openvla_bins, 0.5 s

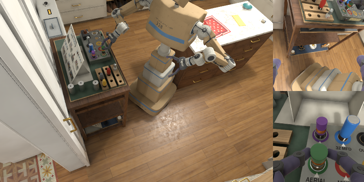R -285 -377 1609, -72 61 35, -45 -78 43, 21, tips 0 -19 145, 0 19 146. L 244 -184 1406, -75 12 65, -9 -99 8, 126, tips 0 75 146, 0 -74 147. Base. Camera 2224, 8 -52 -85

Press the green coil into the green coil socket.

127 135 139 127 126 125 13 128 128 128 128 128 128 128 128 128 128 128 128 255 128 128 128 128 128 128 128 128 128
